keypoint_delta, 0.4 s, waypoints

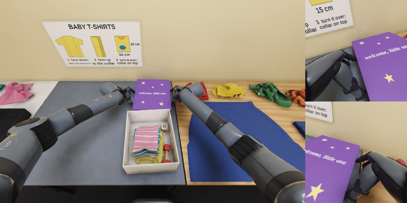R 132 636 595, -40 91 4, 12 1 99, 67, tips 17 -9 122, 29 105 124, 6 44 75, -13 41 67. L -135 642 590, 42 91 -1, 7 -4 -100, 67, tips 17 9 122, 29 -105 124, 6 -43 75, -13 -40 67. Base. Head 0 49. Camera 688, 0 75 66, 100 0 0

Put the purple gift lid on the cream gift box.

R496458500498500505498500496t507502501i500499501m500500500r500500500 L504458500502500497500500506t507500500i500498499m500500500r500500500 B500500500 E500500
